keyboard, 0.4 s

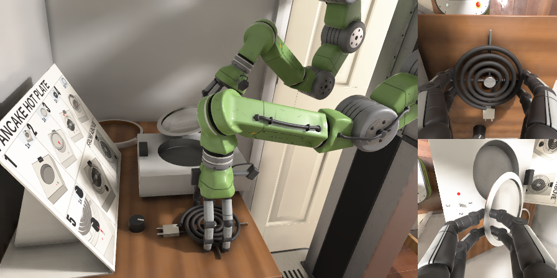R 37 322 819, -45 88 -13, -85 -47 -23, 0, tips 18 -7 144, 18 5 145, -18 8 145, -18 -4 144. L 47 449 503, 1 100 -1, 21 -1 -98, 114, tips 19 67 148, 18 -64 148, -18 -63 148, -18 63 148. Base. Camera 1315, 4 44 89, 100 -10 0

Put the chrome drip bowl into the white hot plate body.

R> d10 f12 s68 q5 j1 L> x15
